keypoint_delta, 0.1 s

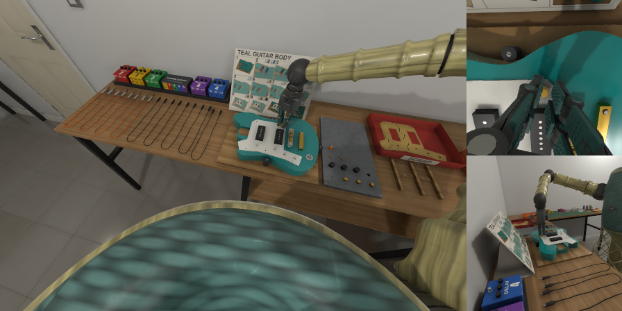R 234 542 574, 0 100 0, 84 0 -54, 15. Base. Head 7 55. Camera 636, 0 82 57, 100 0 0

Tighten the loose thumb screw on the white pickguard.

R500500500494501487504501514 B500500500 E500500
